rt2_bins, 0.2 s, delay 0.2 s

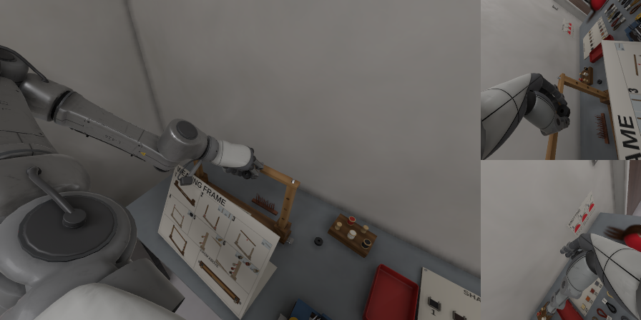R 467 -491 523, 59 69 -42, 55 -72 -42, 104, tips 9 -10 133, 25 112 135, 7 113 135, -11 113 131. L 487 301 299, 49 6 -87, -46 87 -20, 21, tips 15 -31 133, 26 -69 135, 6 -69 135, -11 -46 60. Base. Head 37 42. Camera 119 50 747, 60 45 -66, 59 -80 0

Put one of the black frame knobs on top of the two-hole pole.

0 128 128 128 128 128 128 0 128 128 128 128 128 128 128 128 128 128 128 128 131 140 134 116 142 134 239 128 131 130 128 126 128 128 127 128 128 128 128 128 128 128 128 128
